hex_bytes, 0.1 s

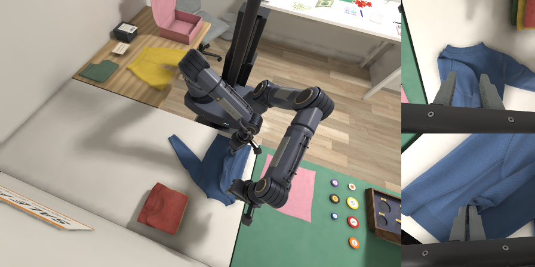R 209 816 357, -13 99 -10, -80 -16 -58, 3. L 168 729 136, -27 95 15, -83 -31 46, 35. Base. Camera 864, 5 87 48, 100 -6 0

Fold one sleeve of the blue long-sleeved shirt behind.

8167D48387E380C795F34800800800800800800AE1800800800
